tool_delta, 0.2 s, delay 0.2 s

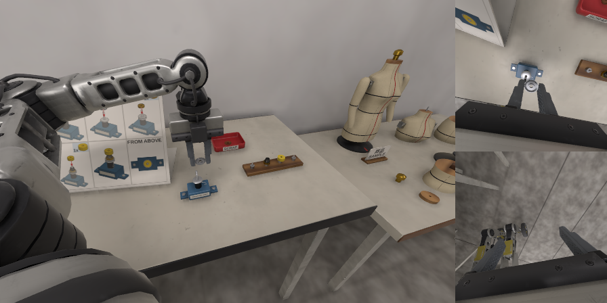R 445 249 -101, 0 100 0, 79 0 -61, 110. L -69 280 357, -1 100 0, 96 0 27, 27. Base. Head 38 36. Camera 397, 0 58 81, 100 0 0

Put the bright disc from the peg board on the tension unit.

R500500500 L497487515501500500492 B500500500 E499500
